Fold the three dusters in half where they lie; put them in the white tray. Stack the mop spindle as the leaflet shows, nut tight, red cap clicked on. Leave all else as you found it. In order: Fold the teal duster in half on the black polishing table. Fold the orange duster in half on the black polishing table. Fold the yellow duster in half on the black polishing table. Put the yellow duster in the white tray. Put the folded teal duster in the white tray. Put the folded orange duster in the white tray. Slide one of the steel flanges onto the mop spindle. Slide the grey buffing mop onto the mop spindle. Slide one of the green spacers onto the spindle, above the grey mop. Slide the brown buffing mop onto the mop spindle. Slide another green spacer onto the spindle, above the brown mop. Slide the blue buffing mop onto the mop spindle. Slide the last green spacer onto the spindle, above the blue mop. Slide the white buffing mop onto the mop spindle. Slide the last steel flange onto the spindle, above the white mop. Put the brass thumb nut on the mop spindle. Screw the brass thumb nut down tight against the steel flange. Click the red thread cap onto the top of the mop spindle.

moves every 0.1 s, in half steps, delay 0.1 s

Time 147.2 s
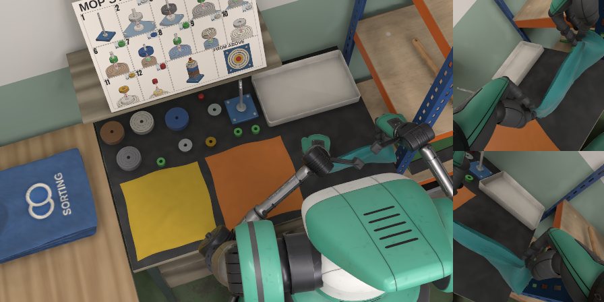C566 R596894427502600492470509595000t511546621i522551626m504558625r487548622l472549609e646871341 L551893412503600491487492401000t515464625i521449626m504451626r487453622l472451609e482875344

R502516492481500493500 L489516489481498495500
R503514495483500493500 L490514489483496495500
R503508497t508526486 L492508492490498497500
L495502497
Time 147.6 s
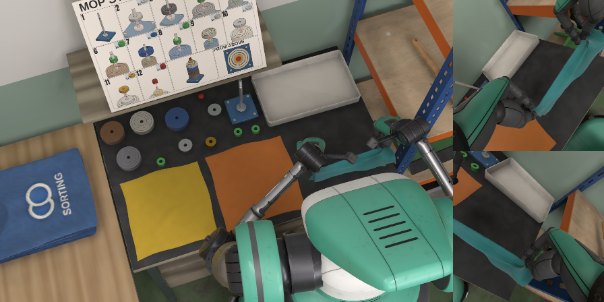C566 R596897425506598480470520593000t511546621i523551626m504558626r487548622l472549609e645871345 L550896410507598480488481403000t515464625i521449626m504451626r487453622l472451609e482875343

Rm500488495
hold
hold
Rt508526485
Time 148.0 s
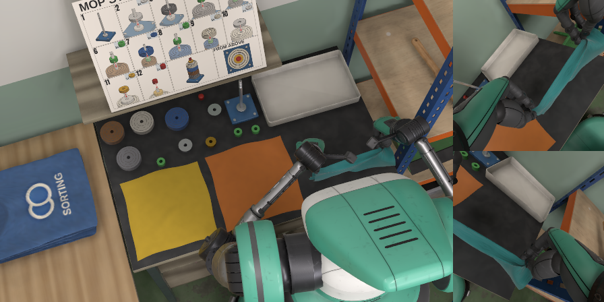C566 R596897425506598480470520593000t511547621i523551626m503558626r487548622l472549609e645871345 L549896410507598480488481403000t515464625i521449626m504451626r487453622l472451609e482875343

Rm502488494
hold
hold
hold
